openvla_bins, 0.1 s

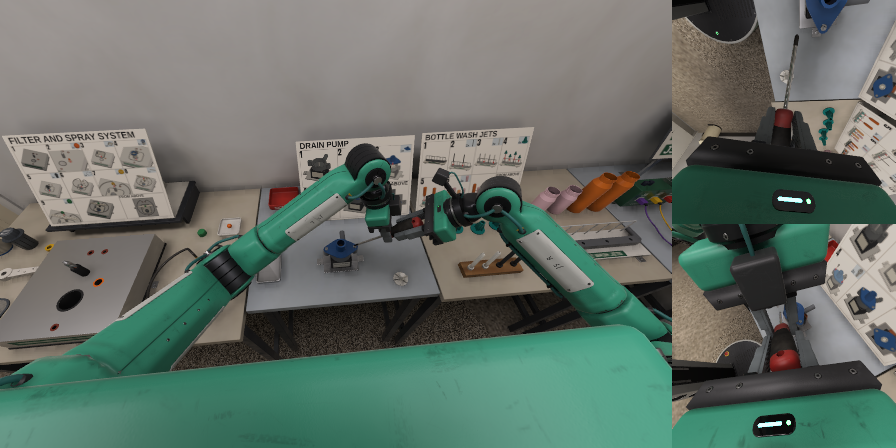R 160 12 593, -69 28 67, 25 -77 58, 34. L 130 21 611, 34 62 71, 18 -78 60, 26. Base. Head -5 53. Camera 1621, 0 -60 -80

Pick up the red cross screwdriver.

128 128 128 128 128 128 0 128 128 128 128 128 128 0 128 128 128 128 128
